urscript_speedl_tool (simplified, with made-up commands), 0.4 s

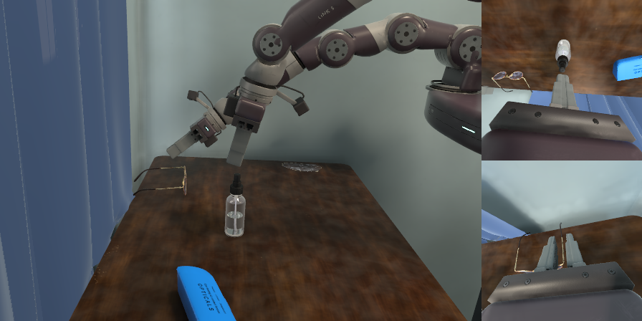R -159 360 1049, -77 60 -23, -12 21 97, 20. L 4 267 759, -24 97 3, -11 0 -99, 0. Camera 432, 2 34 94, 100 -5 0

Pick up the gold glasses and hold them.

right: speedl(in_tool([-0.001, -0.004, 0.000, 0.00, 0.00, 0.00]), a=5)
right: rq_move(201)
left: speedl(in_tool([-0.001, 0.003, 0.003, 0.00, 0.00, 0.00]), a=5)
left: rq_move(254)
